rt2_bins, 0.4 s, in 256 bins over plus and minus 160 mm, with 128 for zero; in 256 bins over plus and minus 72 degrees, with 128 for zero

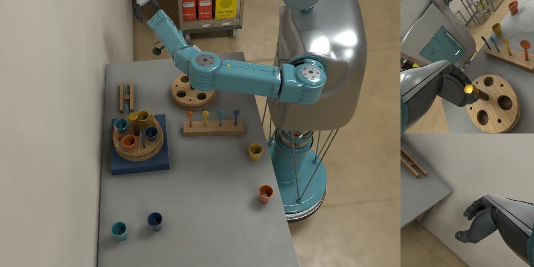R 673 -255 137, -1 0 -100, 95 32 -1, 44, tips 15 17 125, 21 76 126, 5 76 125. L 448 34 137, 0 0 -100, 100 -3 0, 26, tips 21 -27 124, 20 -69 125, 3 -66 125. Base. Camera 274 1056 1170, 9 -58 -81, -99 -12 -2

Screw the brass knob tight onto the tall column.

0 128 128 128 128 128 128 136 128 128 128 128 128 128 128 128 128 128 128 139 128 128 128 113 125 141 128 128 117 128 129 114 128 128 128 128
